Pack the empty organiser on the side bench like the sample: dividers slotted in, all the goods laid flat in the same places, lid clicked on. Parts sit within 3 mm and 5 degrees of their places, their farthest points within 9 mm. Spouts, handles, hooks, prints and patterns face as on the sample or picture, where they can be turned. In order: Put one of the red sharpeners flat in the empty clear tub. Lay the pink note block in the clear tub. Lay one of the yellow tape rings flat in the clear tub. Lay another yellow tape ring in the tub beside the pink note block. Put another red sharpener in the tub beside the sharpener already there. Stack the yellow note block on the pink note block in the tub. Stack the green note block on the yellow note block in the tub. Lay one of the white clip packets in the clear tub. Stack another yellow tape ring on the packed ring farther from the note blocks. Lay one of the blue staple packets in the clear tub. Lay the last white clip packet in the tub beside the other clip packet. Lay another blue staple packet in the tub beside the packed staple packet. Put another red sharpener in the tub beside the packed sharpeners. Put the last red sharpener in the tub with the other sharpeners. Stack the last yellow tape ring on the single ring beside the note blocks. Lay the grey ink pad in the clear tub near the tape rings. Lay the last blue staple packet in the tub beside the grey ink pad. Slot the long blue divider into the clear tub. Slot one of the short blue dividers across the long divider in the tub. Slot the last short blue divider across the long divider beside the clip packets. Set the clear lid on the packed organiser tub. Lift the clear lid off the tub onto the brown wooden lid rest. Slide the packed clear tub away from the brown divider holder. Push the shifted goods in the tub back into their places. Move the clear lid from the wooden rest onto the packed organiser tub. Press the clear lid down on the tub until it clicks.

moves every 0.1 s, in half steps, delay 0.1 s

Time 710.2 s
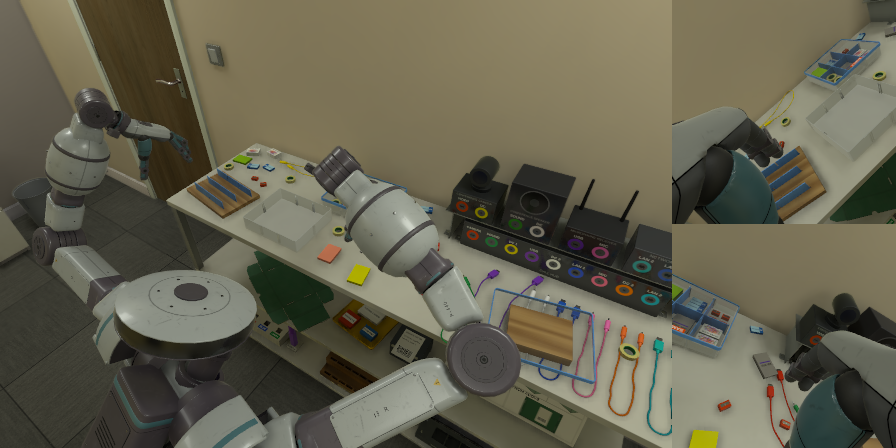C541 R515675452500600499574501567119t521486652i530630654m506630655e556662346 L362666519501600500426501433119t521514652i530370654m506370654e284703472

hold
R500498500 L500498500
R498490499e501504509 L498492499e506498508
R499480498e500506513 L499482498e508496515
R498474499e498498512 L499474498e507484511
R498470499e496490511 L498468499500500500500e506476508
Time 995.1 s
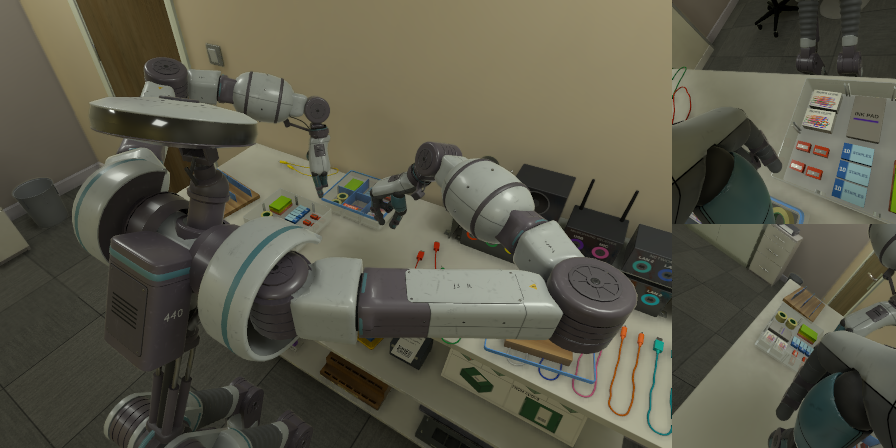C541 R528686467500600500417500556002t521542653i524574655m509554593e592633351 L475704546493595531478468592057t521495653i521389655m508446593e374611539

Lt501515500i507488500m498452556
Lt501514498i507487498m498429545
Lm499438522
hold
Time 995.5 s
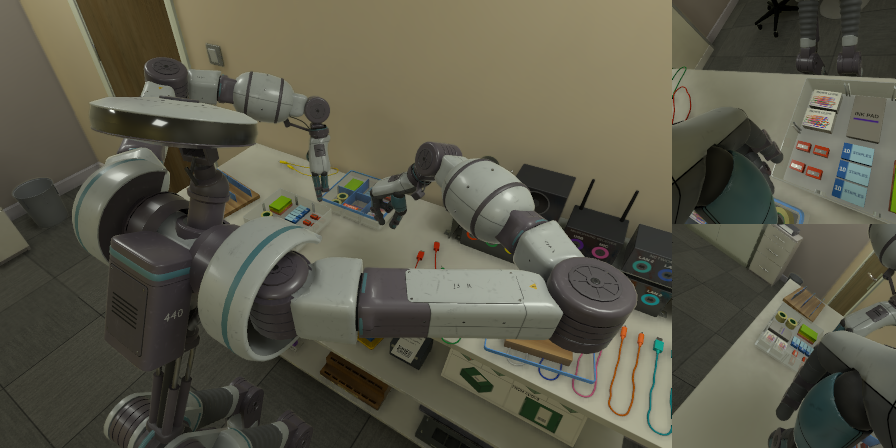C541 R528686467500600500417500556002t521542653i524574655m509554593e592633351 L475704546493595531478468592100t521510653i528375655m506405651e374611539

Lm500488500
Li500497499
hold
hold
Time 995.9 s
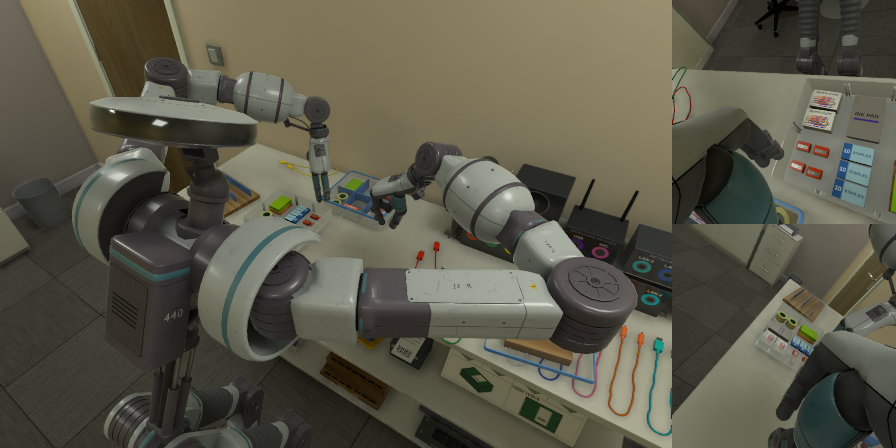C541 R528686467500600500417500556002t521542653i524574655m509554593e592633351 L476704546493595531478468592119t522514652i530373654m506370655e374611539

R514500502500508500500t500499500i499501500 L499494496496494499500t500493502i500502501m500502500
R532500504500516500500t500495500i499505500 L499486489492484498500t500490502i500506501m500505500
R560500508500532500500t500492500i499508500 L500474479489470496500t500487501i500509501m500509500
R582498511500546500500t501489500i499511500 L499462470483456493500t500488500i500510500m500510500e456494493
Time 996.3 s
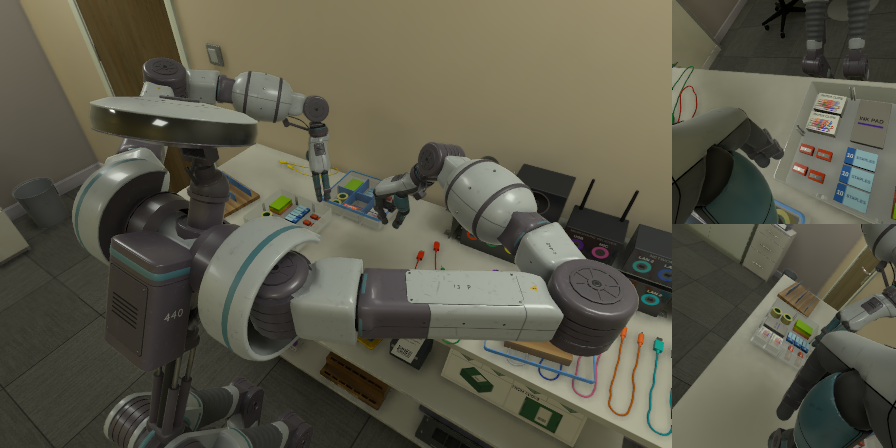C541 R531686467500600499421500561004t521540653i524576655m509554593e591633349 L475703545492596528473471592115t522509653i530374655m506372655e372611538

R595498510500552500500t500489500i498511500 L495452461478444489500t499490500i500510500m500511500e433492488
R593498512502550501500t500488500i498511500 L495446456478436485500t499491500i500510500m500511500e415494482
R568498510502538501500t500488500i499511500 L494448458478440483500t500490500i500510500m500511500e410496479
R542500507501524498500t500488500i499511500 L492458464482448484500t500489500i500510500m500511500
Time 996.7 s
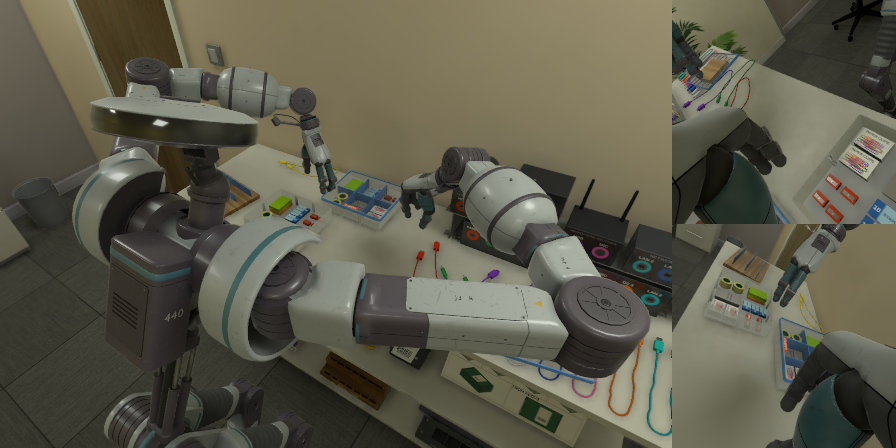C541 R550686470499600499447500585023t521527653i522589655m509554593e590633340 L475693537492599511438486577088t521495654i530387655m506385655e360609536

R520500502501512498500t500488500i500511500 L495470475489464488500t500490500i500510500m500511500
R508502500t500489500i500511500 L498482485492478491500t500491500i500511500m500511500
Rt500489500i500511500 L500492492495490494500t500492500i500511500m500511500
Rt500489500i500511500 Lt500492500i500511500m500511500
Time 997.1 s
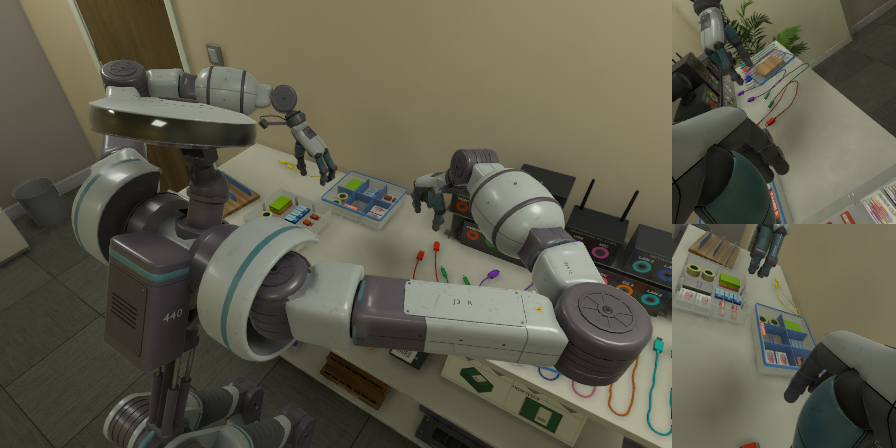C541 R556686470499600500457500590045t521513653i521603655m509554593e590633337 L474686530500600501418499557063t521483654i530400655m506399655e347609533

Rt500488500i500511500 Lt500492500i500511500m500511500
Rt500489500i500511500 Lt500491500i500511500m500511500
Lt500490500i500511500m500512500
Ri500503499 Lt500489500i500507500m500512500 B498504505
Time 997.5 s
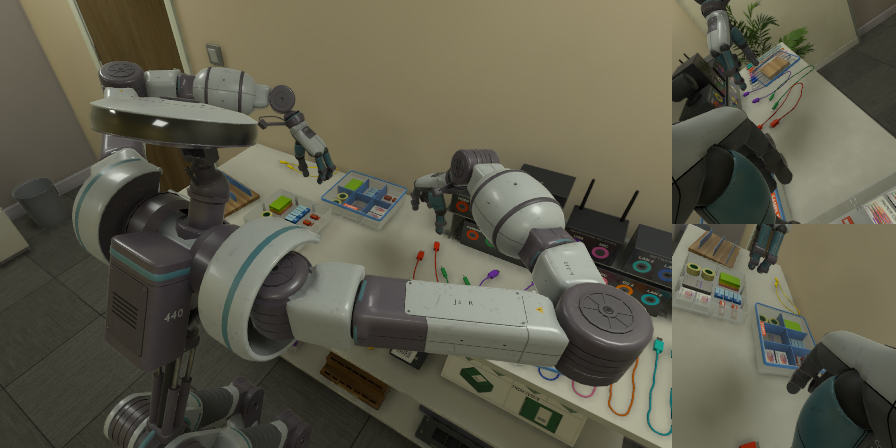C541 R556686471499600500457500590067t521499653i521618655m509554593e590633337 L474686530501600500417501556039t521473654i530414655m506412655e346610532

Lt500489500i500507500m500506500 B496510514
Lt500496500i500505500m500505500 B492518524
Lt500496500 B489524533
R491496503 Lt500497499i500504499m500503499 B487529539
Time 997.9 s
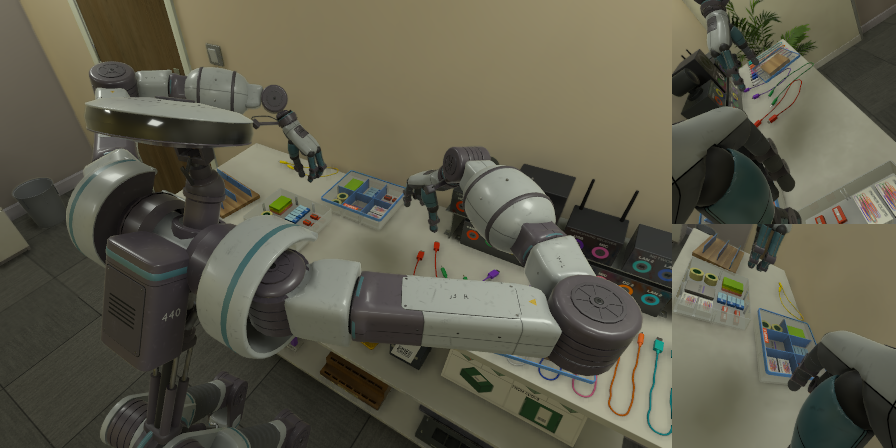C541 R549687476499600500453499588071t521495653i521620654m509554593e587633345 L466686533500600500415500553018t521461654i530423655m506423655e336609530

Lt500498499i500501499m500501499 B486532543
B485532543
B486530540
B488526535
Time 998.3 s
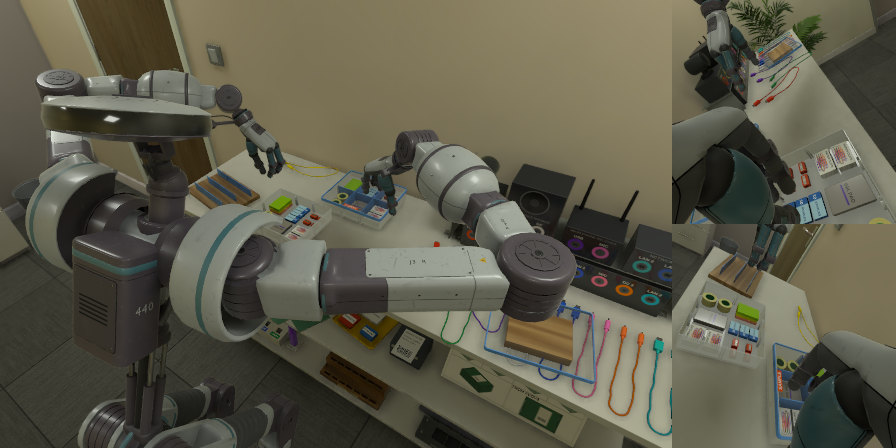C541 R520686494499600500443500582071t521495653i521621654m509554593e575633368 L430686540501600500409501542013t522459653i530426654m506425654e303610521

L502500499 B491520528
B494513519
B497506508
hold
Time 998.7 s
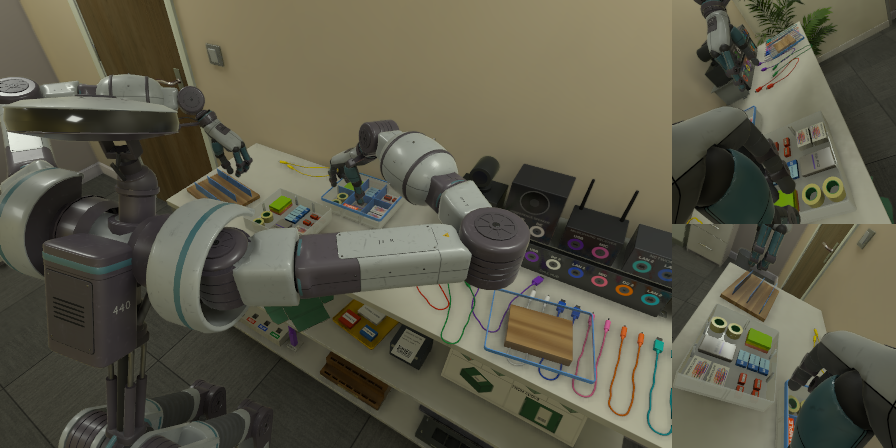C541 R499686504500600499436500577071t521495653i521621654m509554593e565633384 L405686542501600500406501534014t521459653i530425654m506425654e281610512

hold
hold
hold
hold
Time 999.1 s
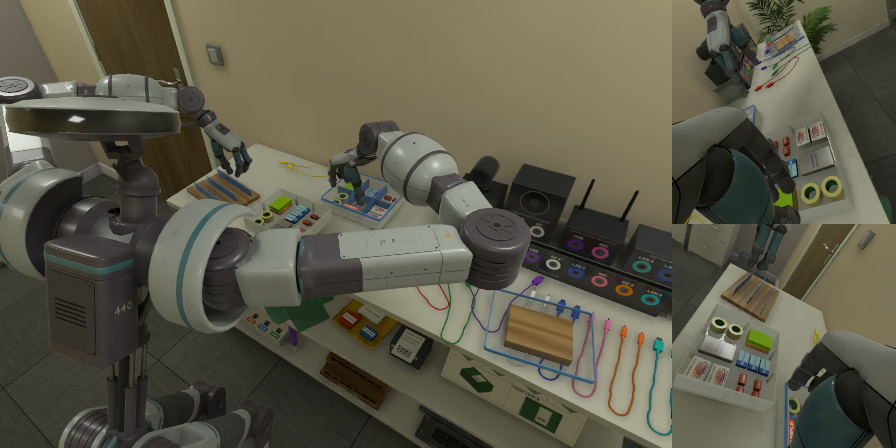C541 R500687504499600500436500577071t521495653i521621654m509554593e565633383 L406686541501600500406501534014t521459653i530425654m506425654e281610512

R492508498500496500500 L495506511500492500500
R486520491498488499500 L490516524500482500500
R471540485497478497500 L483532549501464498500
R455556482497470495500 L471544573501448498500e476504484
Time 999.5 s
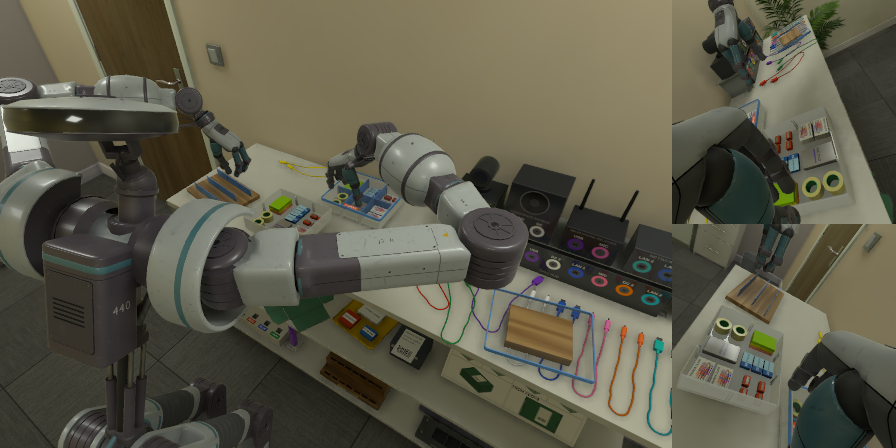C541 R498688503500600499433500574071t521495653i521621654m509554593e565634384 L405687544501600500404501527014t521459653i530425654m506425654e280610512

R441574475495460494500 L461558593499436498500e475516486
R434580471494454494500 L458562602501428496500e474530488
R441574474495458494500 L458566602503428497500e480532492
R452560479497466495500 L460560596503430497500
